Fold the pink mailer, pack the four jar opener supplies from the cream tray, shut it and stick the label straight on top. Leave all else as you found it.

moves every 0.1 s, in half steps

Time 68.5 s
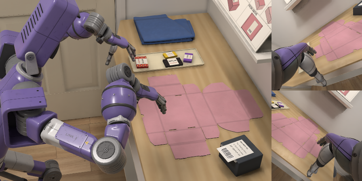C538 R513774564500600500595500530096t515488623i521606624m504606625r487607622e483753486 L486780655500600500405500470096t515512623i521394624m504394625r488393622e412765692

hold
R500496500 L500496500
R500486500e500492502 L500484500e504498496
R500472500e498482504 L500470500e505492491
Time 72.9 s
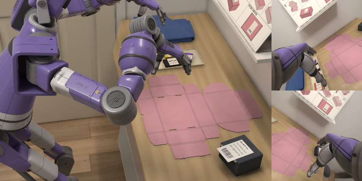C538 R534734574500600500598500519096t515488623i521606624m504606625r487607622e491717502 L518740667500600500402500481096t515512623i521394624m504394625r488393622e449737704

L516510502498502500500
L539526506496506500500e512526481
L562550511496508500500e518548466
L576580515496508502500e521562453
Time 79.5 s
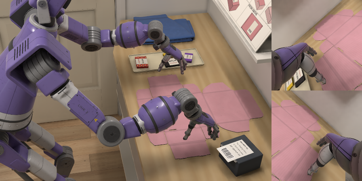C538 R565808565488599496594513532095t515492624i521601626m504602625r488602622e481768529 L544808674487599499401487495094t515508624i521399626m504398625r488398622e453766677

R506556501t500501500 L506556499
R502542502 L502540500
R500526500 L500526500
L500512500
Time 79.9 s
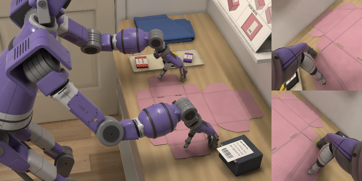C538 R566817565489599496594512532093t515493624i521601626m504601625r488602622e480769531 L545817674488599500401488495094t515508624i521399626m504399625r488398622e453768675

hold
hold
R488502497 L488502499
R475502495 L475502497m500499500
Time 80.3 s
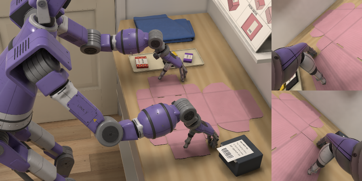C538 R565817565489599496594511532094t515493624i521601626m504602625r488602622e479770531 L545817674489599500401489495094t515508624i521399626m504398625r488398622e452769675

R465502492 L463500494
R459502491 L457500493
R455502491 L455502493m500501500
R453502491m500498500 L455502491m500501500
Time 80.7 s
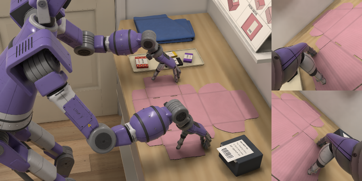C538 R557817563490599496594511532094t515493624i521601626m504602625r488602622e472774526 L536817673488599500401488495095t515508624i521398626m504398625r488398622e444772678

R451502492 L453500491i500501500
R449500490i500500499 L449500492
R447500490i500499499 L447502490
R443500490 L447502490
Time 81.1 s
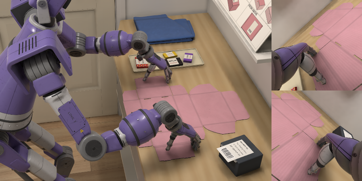C538 R548817562489599496594511532093t515493624i521601625m504601625r488602622e464777520 L527817671488599500401488495094t515508624i521399625m504399625r488398622e434776681

R442500488 L443500490
R445502490i500499501 L445500490
R447502490m500501500 L447502490
R447502490 L449502490
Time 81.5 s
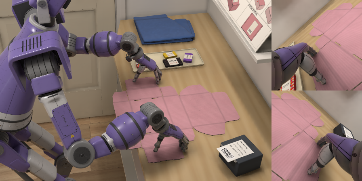C538 R534817559489599496594511532094t515493624i521601625m504602625r488602622e454779514 L514817668488599500401488495094t515508624i521398625m504399625r488398622e423777683

R451502492 L453502491i500502500
R455502493m500499500 L455502493
R459502493 L459502493
R463504492 L465500494
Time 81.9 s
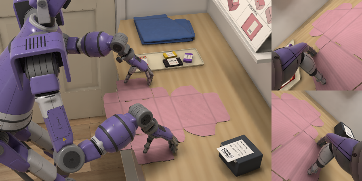C538 R525817557489599496594511532094t515493624i521601625m504602625r488602622e446779509 L504817667488599500401488495094t515508624i521399625m504399625r488398622e414778685

R477504495 L479500496
Rm500498501 Li500501501
L500502500
hold
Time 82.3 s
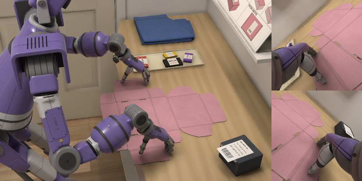C538 R522817557490599496594511532094t515493624i521601625m504602625r488602622e444779508 L501817666488599500401488495094t515508624i521399626m504399625r488398622e412778685

R500500500 L500498496500502500500
R506478499502498500500 L500480480500506498500
R516458496504492498500t500498500i500502500m501500501r500502500 L499466460498510496500
R529462493507484493500t500495499i500505499m500505500r500505500 L500472430497516492500
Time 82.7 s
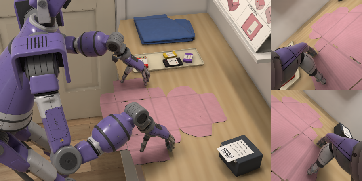C538 R523812556490599497593510534094t515492624i521602625m504601626r488602622e446778507 L501813662490599499401490499093t515508624i521400626m504399625r488398622e412778685

R541480489511476491500m500506500 L499490403497522490500i500499500
R549492486513474488500m500504499 L498500394499524490500
R551494484513472486500 L498502394499524488500
R549494484513472486500 L498502396497524488500
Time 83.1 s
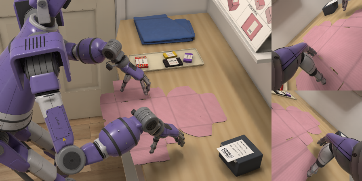C538 R533809554498600504585499552096t515488623i521605624m504606625r488607622e450774503 L502812641498600500401498516094t515508624i521399626m504399625r488398622e414782678

R549494486513472486500 L498502394497526488500
R551494486512472485500 L500502391496526486500
R551496484513472486500 L498504394497526488500
R551494484513474486500 L498504398497524488500
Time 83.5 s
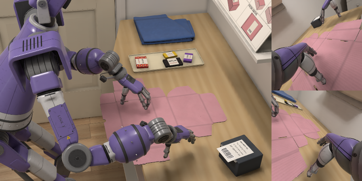C538 R543808552506599512574487566096t515488623i521605624m504606625r488607622e456770502 L502813620505600497405506532094t515508624i521399626m504399625r488398622e417786668

R551494484513472486500 L499504403497522488500
R549496486513472486500 L499510424497518492500
R545496489513474486500 L502514447495514494500
R528496495507484491500 L501512472
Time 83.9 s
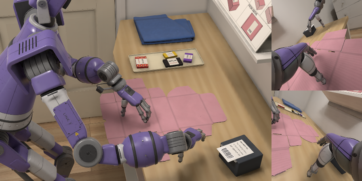C538 R555807549512596525555472579096t515488623i521605624m504606625r488607622e466768506 L502814600512599494413513547094t515508624i521399626m504399625r488398622e419788661

R510498497
R500500498500500498500
hold
hold
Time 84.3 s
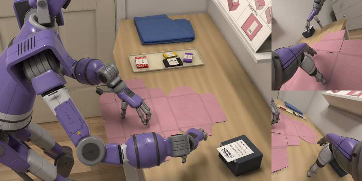C538 R556807549513595527552470580096t515488623i521605624m504606625r488607622e467767507 L502815599512599493413514547094t515508624i521399626m504399625r488398622e419788661

Ri500501500
Rt517511503i501507497m500503500r500501500
Rt546537498i502520490m500516497r499508497
Rt558566480i504530481m500529491r498521491
Rt537584460i505532475m500536482r496525487
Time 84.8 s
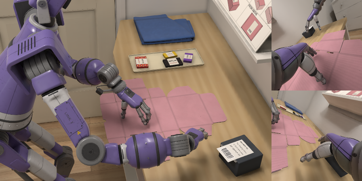C538 R556807549513596527552471580086t562523620i523624615m504624622r487617618e467767507 L502815599512599493413514547094t515508624i521399626m504399625r488398622e419788661

Rt497579455i504518483m500528482r496525482
Rt480549471m500514488r497516487
Ri501504496m500506494r499509491
Rt490507497m500503497r500504495
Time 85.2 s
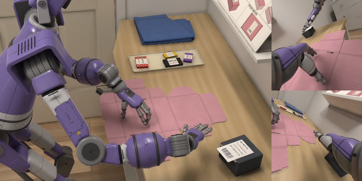C538 R556807549513596527552471580031t561601576i527641601m504651604r482644599e467767507 L502815599512599493413514547094t515508624i521399626m504399625r488398622e419788661

R502506502t495503498r500500499
R507538505500498502500i500502498r500499500 L500504500500500496500
R509572511500496502500i500500499r499503496 L500508500497500494500
R512586513500496502500 L498512502497500492500
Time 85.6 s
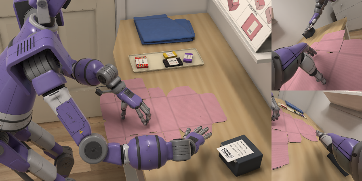C538 R557815550512596527552471581030t556604574i527644597m504654602r483640604e469769511 L502816599514599492413516547094t515508624i521399626m504399625r488398622e417788661

R512582513500496500500 L498510502497500492500
R508568513i500499500r500504495 L498510502
R502548518500498500500i500499500 Lt499499500
R500528536502500500500i500503496
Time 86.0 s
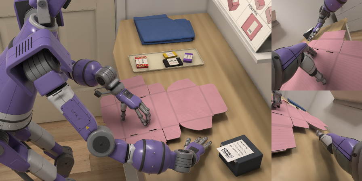C538 R559829553511595528550470582028t556604574i526639603m504654602r483642601e475769520 L502817599518598491414520547094t516508624i521399626m504399625r488398622e415788661

R499512559
R496506569502500498500
R494504571504500496500r500499500
R494504569504500498500r500503496
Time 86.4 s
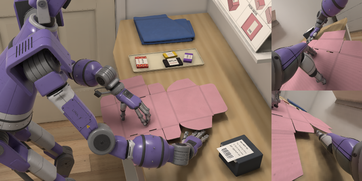C538 R558831567512595530549468581029t556604574i526640601m504654602r483641602e473773525 L502817599517598491414520547094t516508624i521399626m504399625r488398622e415788661

R495504563504500498500 Lt498498500
R499502540
Rt499500500m500501499
R500500502m501500500 Lt499498501
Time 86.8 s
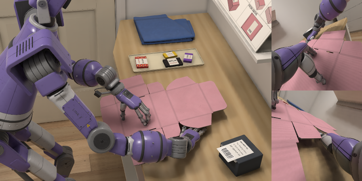C538 R557832575513594532549466580028t555604574i526640601m504654602r483642601e472774529 L502817599517598491414520547094t515508624i521399626m504399625r488398622e415788662

Rm500499500
Rt501500500
R500498500t502500500 L504506500505500509500
R500494500m500500501 L506510497510500519500t500496501i500499500m500501500
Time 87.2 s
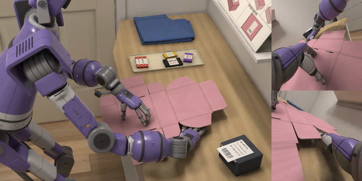C538 R557831576513594532549466580028t555604574i526640601m504653602r483642601e472774529 L502817599515599492413517547094t515508624i521399626m504399625r488398622e417788661

R500494500m500501500 L506512497513500525500t500492502i500502501m500502501
R502494500502500498500 L506512497513500525500t500487503i500505501m500504501
R513494505505492489500t499500500i500504495 L502512498508500517500i500504501
R523492511508482483500t499501499 Lt500493501
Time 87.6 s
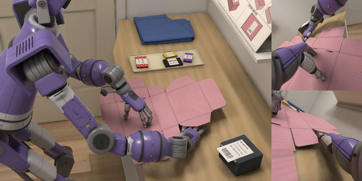C538 R558831576515593533546464581029t556603575i526641601m504654602r483642601e473774529 L503818599502600499412502547082t515498627i521403627m503400625r488398622e425788657

R522474514512476479500i501504494 Lt501500500i500499500m501501501
R513452511510476479500i501503494 Lt500503499i500498500
R505438506506472485500i501503494 Lt500505499m501500501
R498432502503470492500t498502498i500503495r500499500 Lt500505499i500498499m501499501
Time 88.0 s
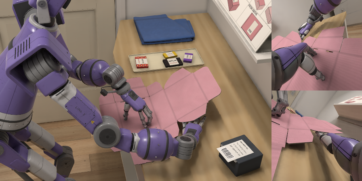C538 R561822578522588542524453585030t556603576i527642599m504654602r483642601e479770532 L503818599502600499412503547084t515500626i521402627m503401624r488398622e425788657

R488426501500468496500i500500499r499503496 Lt500504499i500497499
R474426501496468498500 Lt500506499i500496499m501498501
R460428499494470503500t501501498i500499500 Lt500506498i500495498
R450432500491472507500i500503496e496488462 Lt500506498i500496498m501497501
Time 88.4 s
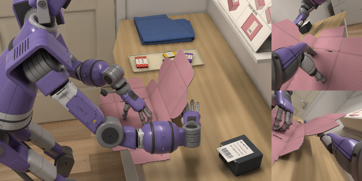C538 R556807579514589544503455589027t553605575i526640602m504654602r482642602e480767527 L503818599502600499412502547090t515505625i521400626m503400625r488398622e425788657

R441436499487474510500r500503496 L498510500t500505499
R435444497485476510500 Lt500505499i500498499
R429456496483482510500t502500499 Lm501497501
R427464494483488510500 Lt501501500i501496498
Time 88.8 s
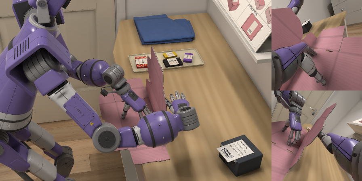C538 R542794578502594534491466594027t553605574i526641601m504654602r483642601e478765518 L503818599502600499412502547094t515510624i521402627m504400625r488398622e425788657

R421474493483492508500i500499500 Lt501500500i501495498m501496501
R418480491482494504500t503499500i501503496 Lt500498501i501495497
R416486489482496502500 Lt500497501i500496498
R422492489486498500500t503498500 Li500499499
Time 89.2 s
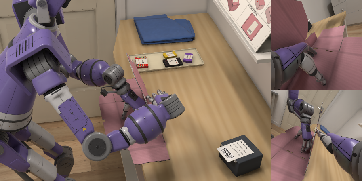C538 R524790575498598521488479597027t554605573i527640601m504654602r483642601e470766509 L503818599502600499412502547095t515509624i521399625m504400625r488398622e425788657

R451498492492498499500t503498501 Lm501496500
R484500498t504498501i500499500
Rt503498501i500503496 Lt500498500m501496500
Rt505498500 Lm501496501
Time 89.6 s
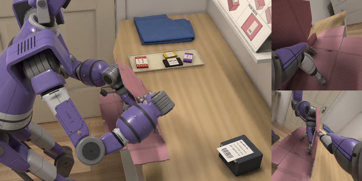C538 R518789574498598517487483598027t553605574i526639603m504654602r483642601e466767505 L502818599502600500412502547095t515508624i521399625m504399625r488398622e424788657

R508502501502500500500t505498500
R545504505508500501500t503499500
R586508510516500502500t503499500 Lt500498501
R602518513522502500500t502499500i500499500
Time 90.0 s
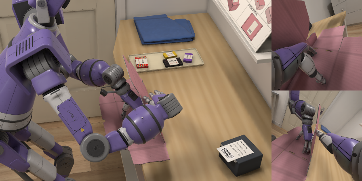C538 R527790576497597524488476596029t556604574i526641600m504654602r483642601e472766510 L502818599502600500412502547094t515508624i521399625m504399626r488398622e425788657

R600528511523506493500i500503496
R595540507523514489500t502499500
R589552504521520488500 Lt501499500
R579564501517524488500t501500500 Lm501496500
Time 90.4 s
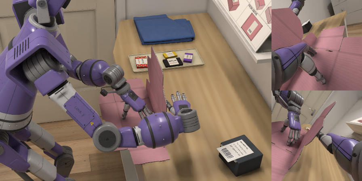C538 R547798578504592540494460592029t558603574i526641600m504654602r483642601e479766522 L502818599502600499412502547093t515507625i521399625m504399626r488398622e425788657

R570572500515528490500i500499500
R558582499511534493500t501500500i501503496 Lt500499500
R544586499506536495500t499500500
R526586497502538502500 Lm501495500
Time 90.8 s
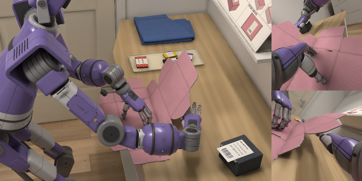C538 R560814579517587545513452587029t558603574i527640601m504654602r483642601e481767530 L502818599502600499412502547094t515507624i521399625m504399625r488398622e425788657

R513572490498536504500t498501500i500503496 L500508500502502504500t500496500i500504500m501500500r500503500
R495540458497526506500 L501496506502504504500t500495500i500505500m500504500r500505500
R481502426499514506500i500499500 L502484516504508504500m500505500
R473486408499508506500i500503496 L506482538508518497500t500485501i500509501m499505500
